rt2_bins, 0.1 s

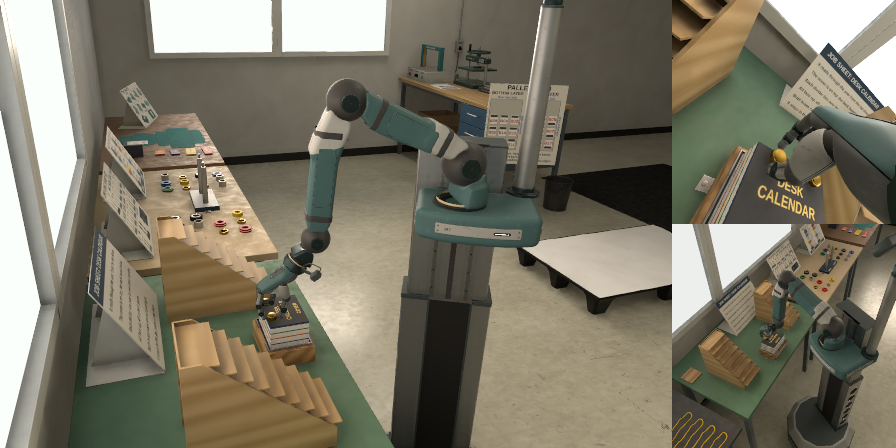R 232 -456 962, 0 0 -100, 32 -95 0, 14, tips 15 27 124, 17 68 126, 6 45 70. Base. Camera 1455 -83 1750, -91 -16 -38, -18 98 2

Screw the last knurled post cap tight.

0 128 128 128 128 128 128 236 125 131 128 131 125 128 128 128 128 128 128 128
